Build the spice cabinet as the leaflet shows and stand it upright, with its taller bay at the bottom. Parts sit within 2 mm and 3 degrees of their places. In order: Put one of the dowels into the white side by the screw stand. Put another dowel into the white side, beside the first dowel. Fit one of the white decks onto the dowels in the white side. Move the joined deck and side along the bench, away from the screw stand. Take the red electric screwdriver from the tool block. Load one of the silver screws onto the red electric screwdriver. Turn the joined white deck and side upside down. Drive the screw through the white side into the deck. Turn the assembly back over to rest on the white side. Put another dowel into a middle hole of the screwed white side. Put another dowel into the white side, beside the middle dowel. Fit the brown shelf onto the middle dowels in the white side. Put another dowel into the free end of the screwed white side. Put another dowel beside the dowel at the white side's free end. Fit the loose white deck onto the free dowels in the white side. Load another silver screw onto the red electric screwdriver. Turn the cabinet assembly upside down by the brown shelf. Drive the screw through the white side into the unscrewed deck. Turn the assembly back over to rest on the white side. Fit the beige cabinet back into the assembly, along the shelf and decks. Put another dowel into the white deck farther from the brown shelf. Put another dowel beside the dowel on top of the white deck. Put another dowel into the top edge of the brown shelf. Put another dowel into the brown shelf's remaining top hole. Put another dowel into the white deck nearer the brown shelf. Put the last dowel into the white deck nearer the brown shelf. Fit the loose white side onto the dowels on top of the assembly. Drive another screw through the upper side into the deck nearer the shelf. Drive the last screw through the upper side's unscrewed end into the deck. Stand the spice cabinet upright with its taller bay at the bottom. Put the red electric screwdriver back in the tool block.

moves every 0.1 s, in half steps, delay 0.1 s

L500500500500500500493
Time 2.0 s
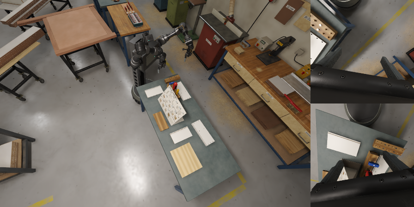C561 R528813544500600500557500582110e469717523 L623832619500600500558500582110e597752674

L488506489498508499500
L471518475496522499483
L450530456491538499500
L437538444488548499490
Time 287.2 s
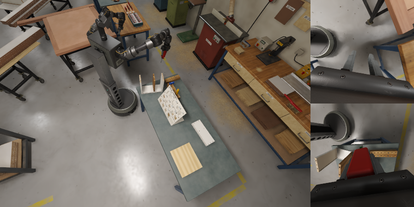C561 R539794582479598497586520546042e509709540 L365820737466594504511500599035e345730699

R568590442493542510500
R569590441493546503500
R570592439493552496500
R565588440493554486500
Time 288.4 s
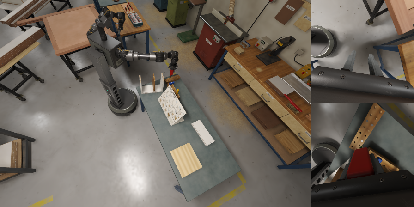C561 R567838557500600500594500467042e518745527 L365820737466594504511500599035e345730699

hold
hold
R499496502
hold
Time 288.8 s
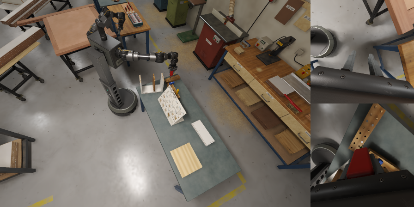C561 R567839557500600500594500467042e518746527 L365820737466594504511500599035e345730699

R501498503
R503498507
R505498511
R504496512
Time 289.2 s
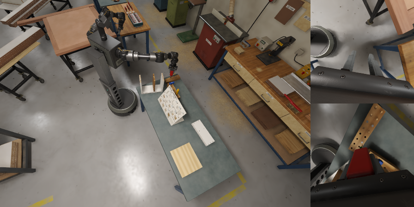C561 R568839558500600500594500467042e518746529 L365820737466594504511500599035e345730699

R504496512
R503498509
R503502507
R501504503
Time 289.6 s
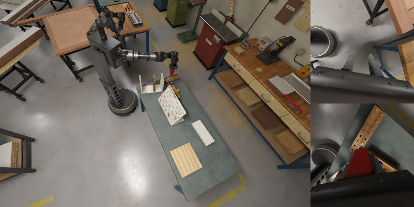C561 R568839560500600500594500467042e518747531 L365820737466594504511500599035e345730699

R498504499
R498504499
R498504499
R500506500
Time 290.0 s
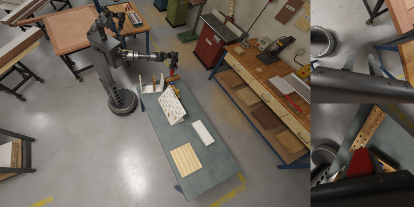C561 R568841560500600500594500467042e518748532 L365820737466594504511500599035e345730699

R500508500
R498510499
R500496500
R500496500
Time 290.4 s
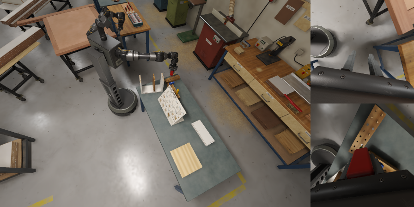C561 R568841560500600500594500467042e518748532 L364820737466594504511500599035e345730699

hold
hold
hold
hold
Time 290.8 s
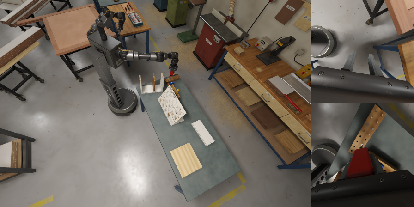C561 R568841560500600500594500467042e518748532 L365820737466594504511500599035e345730699

hold
R498500499
R500504500
R498504499
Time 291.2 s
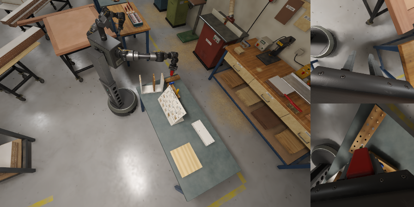C561 R568842560500600500594500467042e518748532 L365820737466594504511500599035e345730699

R498502499
R498502499
hold
hold
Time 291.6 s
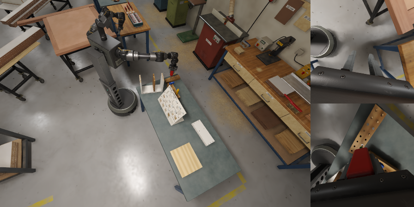C561 R568842560500600500594500467042e518749532 L364820737466594504511500599035e345730699

R500492500
R500484500
R500476500
R497472501
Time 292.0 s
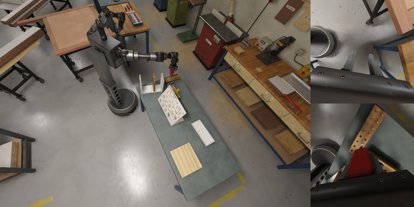C561 R568840560500600500594500467042e518747531 L365820737466594504511500599035e345730699

R497468501
R499466502
R500466500
R500466500
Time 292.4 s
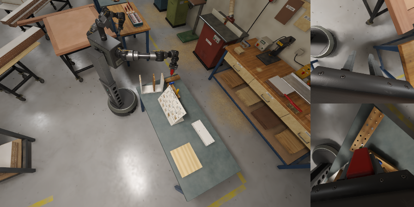C561 R568833560500600500594500467042e518744530 L365820737466594504511500599035e345730699

R498464499
R497460501
R497456501
R499456502
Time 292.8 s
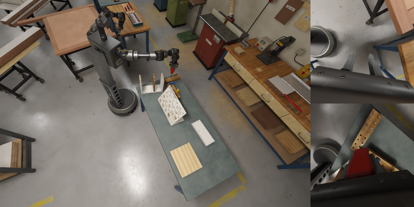C561 R568827560500600500594500467042e518740529 L365820737466594504511500599035e345730699

R500470500
R499486502
hold
hold
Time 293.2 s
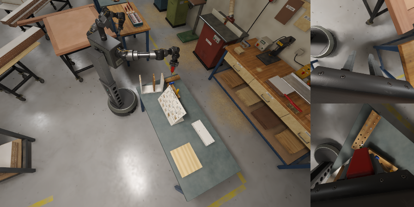C561 R568823560500600500594500467042e518739529 L365820737466594504511500599035e345730699

hold
R477488520503500499500
R451480544506500502500
R430472561509498501500
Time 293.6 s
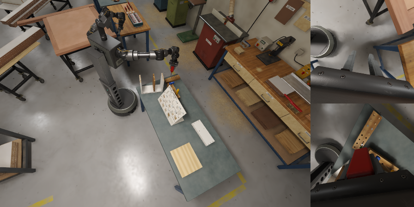C561 R563822566499600502594501467042e517738527 L365820737466594504511500599035e345730699

R421470563511498502500
R416474559511496502500
R414480555509494501500
R409488545510492500500e495498468
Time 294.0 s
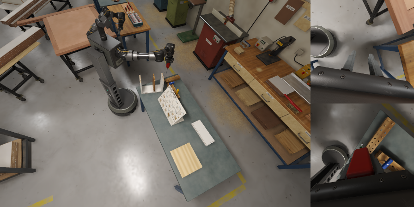C561 R546817577499600509595503470042e517737520 L365820737466594504511500599035e345730699

R403492536509490497500e495500465
R399500521509488497500e494506459
R398508511509484494500e493510464
R401514500509484494500e493514461
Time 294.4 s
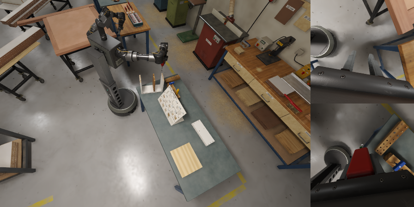C561 R529818581502599514597502477042e515737513 L365820737466594504511500599035e345730699

R400514495508484491500e492512468
R399508496507484490500
R400498502504486491500
R408478518501494496500
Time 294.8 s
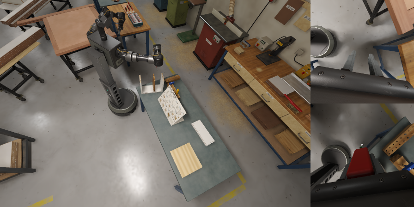C561 R510820581507598519599496488042e515739509 L365820736466594504511500599035e345730699

R419460534496502499500e510456567
R434444552493508503500e505430593
R445436559489510505500e494408605
R451432561488514507500e484404602
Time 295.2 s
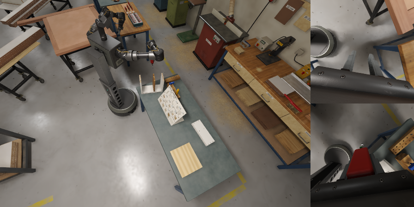C561 R495809591506599514599496483042e516727525 L365820737466594504511500599035e345730699

R451428561488514507500e476414600
R451430561489514505500e471426592
R452430560489514505500e462420585
R454432561488516507500e454422578
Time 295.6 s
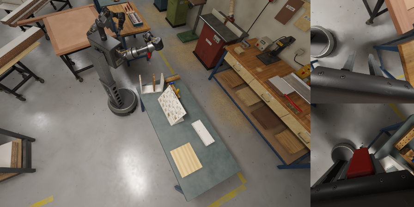C561 R486797601504600507597498475042e510711544 L365820737466594504511500599035e345730699

R455434559490514508500e454434571
R459446550492512504500
R471458536495508504500
R486478517
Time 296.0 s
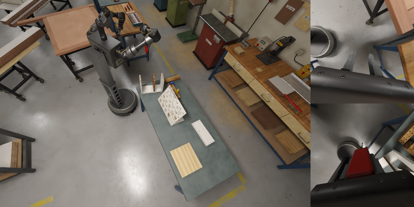C561 R478787611501600500594500467042e502701556 L364821737466594504511500599035e345730699

hold
R499498497500500500500
hold
hold
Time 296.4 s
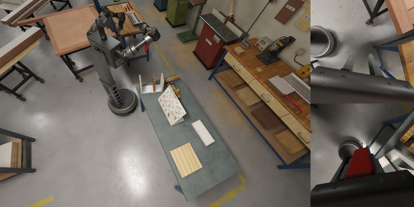C561 R478786611500600500594500466042e502700557 L365820737466594504511500599035e345730699

B500500498
B500500492
B500500482
B500500470
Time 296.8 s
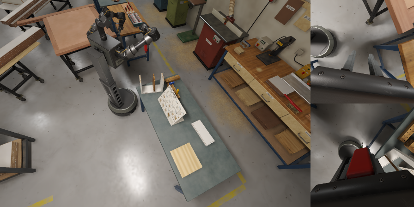C561 R479786608500600500593500463042e502700554 L370821737466594505515500599035e348730700

R503498495 L505498496 B500500460
B500500452
L504498498 B500500445
B500500437
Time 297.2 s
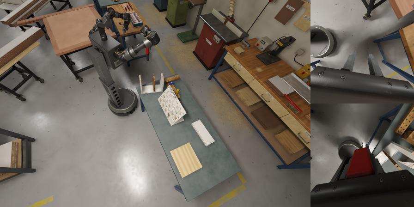C561 R485786593500600500588500453042e500700535 L392820734467594509526500596035e367730700

B500500430
R499498497 L501498498 B500500424
R501498496 B500500419
R502498494 L501498496 B500500418
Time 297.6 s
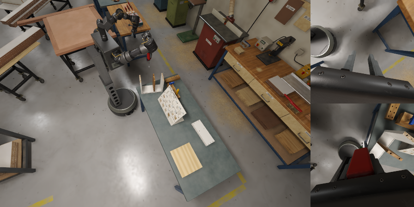C561 R489786566500600500576500435042e492700506 L429820723470594516546500589035e397730695

B500500415
B500500414
B500500415
B500500416
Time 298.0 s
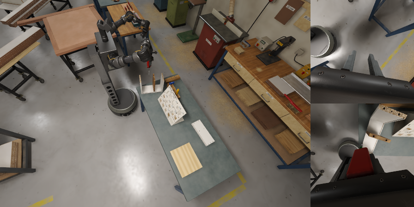C561 R488786534500600500558500419042e476700475 L467820702474594523566500575035e429730682

B500500418
B500500421
B500500428
B500500434
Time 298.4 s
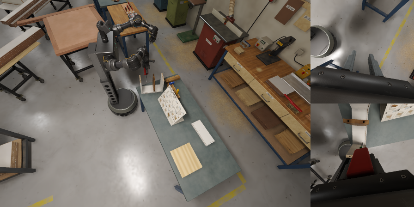C561 R479786506500600500538500408042e455700452 L497820674480594528581500558035e456730664

B500500441
R499496504 B500500449
L497500503 B500500458
B500500468
